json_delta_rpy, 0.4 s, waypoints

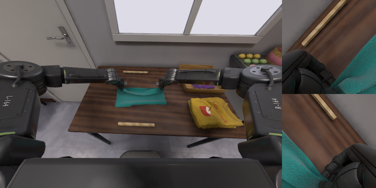R 570 -145 805, -10 -2 -99, 98 15 -10, 5, tips 14 31 104, 18 48 105, 4 49 105, -10 44 103, -23 44 92. L 570 140 804, -11 1 -99, -99 13 11, 4, tips 14 -29 104, 17 -47 106, 4 -45 105, -11 -41 103, -23 -40 92. Base. Head 0 54. Camera 128 0 1340, 59 0 -81, 0 -100 0

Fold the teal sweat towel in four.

{"right": {"position": {"x": -13.0, "y": 0.0, "z": -9.3}, "rotation": {"roll": 0.0, "pitch": 1.6, "yaw": 0.0}, "grip": 0.00, "thumb": {"thumb_x": 1.0, "thumb_y": 19.3, "thumb_z": -8.2}, "index": {"index_x": -1.0, "index_y": -11.3, "index_z": -4.3}, "middle": {"middle_x": 0.2, "middle_y": -6.6, "middle_z": -3.0}, "ring": {"ring_x": 0.2, "ring_y": -1.3, "ring_z": -0.5}}, "left": {"position": {"x": -13.4, "y": -0.2, "z": -9.6}, "rotation": {"roll": 0.0, "pitch": 1.6, "yaw": 0.0}, "grip": 0.00, "thumb": {"thumb_x": 0.9, "thumb_y": -20.3, "thumb_z": -8.5}, "index": {"index_x": 0.3, "index_y": 13.4, "index_z": -5.2}, "middle": {"middle_x": 0.3, "middle_y": 6.2, "middle_z": -3.0}, "ring": {"ring_x": 0.0, "ring_y": 2.0, "ring_z": 0.0}, "little": {"little_x": -0.1, "little_y": 0.1, "little_z": 0.0}}, "base": {"forward": 0.0, "left": -0.2, "turn_left": 0.0}, "head": {"pan": 0.2, "tilt": 0.0}}
